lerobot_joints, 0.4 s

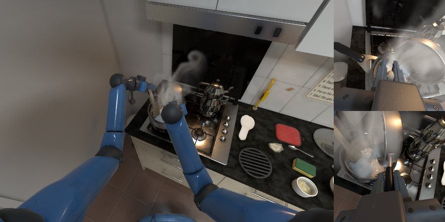R joints -29 18 114 -28 -96 5, 587 -51 345, 68 -15 -72, 10 -95 30, 23. L joints -1 35 83 35 -77 -30, 745 85 366, 57 -56 -59, -63 -77 12, 14. Torso joints 839. Base. Head 0 50. Camera 108 0 911, 64 0 -77, 0 -100 0
{"right_j1.pos": -29.2, "right_j2.pos": 17.9, "right_j3.pos": 114.4, "right_j4.pos": -27.8, "right_j5.pos": -95.6, "right_j6.pos": 4.6, "right_grip.pos": 24, "left_j1.pos": -0.5, "left_j2.pos": 35.5, "left_j3.pos": 83.3, "left_j4.pos": 35.0, "left_j5.pos": -77.3, "left_j6.pos": -30.1, "left_grip.pos": 15, "t1.pos": 839.2, "forward.pos": 0.0, "left.pos": 0.0, "turn_left.pos": 0.0, "pan.pos": 0.1, "tilt.pos": 50.0}

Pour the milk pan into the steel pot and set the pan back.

{"right_j1.pos": -36.8, "right_j2.pos": 16.2, "right_j3.pos": 110.6, "right_j4.pos": -42.2, "right_j5.pos": -90.2, "right_j6.pos": -1.8, "right_grip.pos": 1, "left_j1.pos": -0.5, "left_j2.pos": 35.4, "left_j3.pos": 83.5, "left_j4.pos": 35.0, "left_j5.pos": -77.4, "left_j6.pos": -30.1, "left_grip.pos": 0, "t1.pos": 839.3, "forward.pos": 0.0, "left.pos": 0.0, "turn_left.pos": 0.0, "pan.pos": 0.2, "tilt.pos": 49.9}
